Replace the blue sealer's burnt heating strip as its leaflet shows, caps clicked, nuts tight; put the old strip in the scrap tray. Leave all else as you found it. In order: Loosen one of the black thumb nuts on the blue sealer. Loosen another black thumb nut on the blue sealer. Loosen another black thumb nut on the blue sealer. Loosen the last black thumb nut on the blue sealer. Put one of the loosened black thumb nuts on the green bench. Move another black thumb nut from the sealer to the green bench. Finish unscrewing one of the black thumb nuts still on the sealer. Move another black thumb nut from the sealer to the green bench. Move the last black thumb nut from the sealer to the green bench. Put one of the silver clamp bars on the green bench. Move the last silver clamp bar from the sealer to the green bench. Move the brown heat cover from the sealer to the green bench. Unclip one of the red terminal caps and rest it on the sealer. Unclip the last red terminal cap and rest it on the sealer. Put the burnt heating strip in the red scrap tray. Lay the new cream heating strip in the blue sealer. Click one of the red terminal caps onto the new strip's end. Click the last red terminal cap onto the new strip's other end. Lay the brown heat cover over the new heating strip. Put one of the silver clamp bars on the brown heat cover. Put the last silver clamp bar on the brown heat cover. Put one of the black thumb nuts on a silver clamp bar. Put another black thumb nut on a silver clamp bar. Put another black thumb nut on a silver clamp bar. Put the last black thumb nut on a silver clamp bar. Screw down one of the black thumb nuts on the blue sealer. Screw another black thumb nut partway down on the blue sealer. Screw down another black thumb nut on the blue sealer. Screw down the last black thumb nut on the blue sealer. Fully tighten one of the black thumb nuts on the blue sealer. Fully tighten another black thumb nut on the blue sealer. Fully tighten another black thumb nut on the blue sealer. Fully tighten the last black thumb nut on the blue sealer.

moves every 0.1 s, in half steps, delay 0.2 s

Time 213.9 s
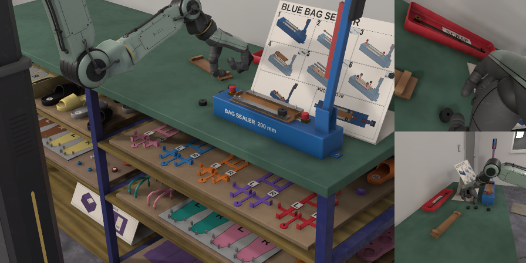C528 R521694700504600500596496527018t522530629i523582631m508553589r487548580e428651630

R501510498
hold
hold
hold
hold
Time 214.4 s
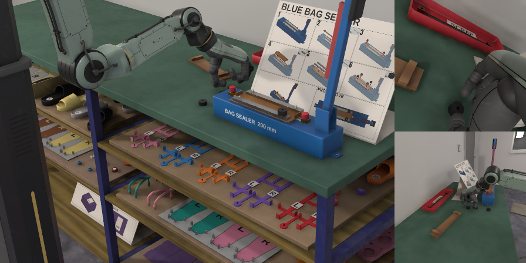C528 R521699700505600501596495527018t522530629i523582631m508553589r487548580e427651629

R501510498
R501518498
R501518498
R500514500t500502500i500498500
R500510500t500505500i500495500
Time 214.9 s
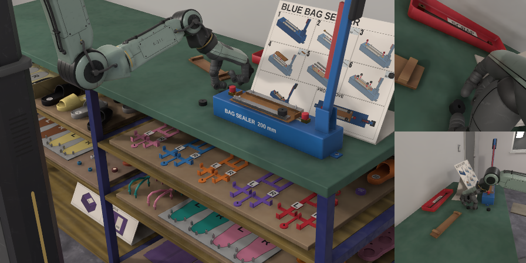C528 R521701700505600501596495527018t522530629i523582631m508553589r487548580e427651629

R500506500
Ri500495500
Ri500495500
Rt500502500i500495500
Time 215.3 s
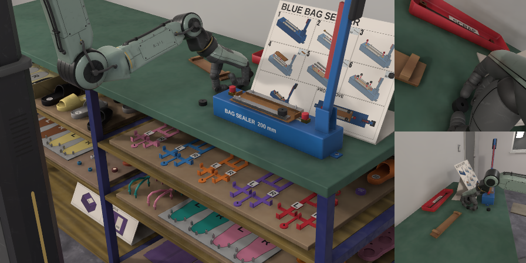C528 R521703700505600501596495527013t522534628i523578631m508553589r487548580e427651629

Rt500498500i500499500
Rt501501499i501497498m500500499r500500499
R500504500t501505498i501495497m500500496r500500496
R500500500t501507498i501493497
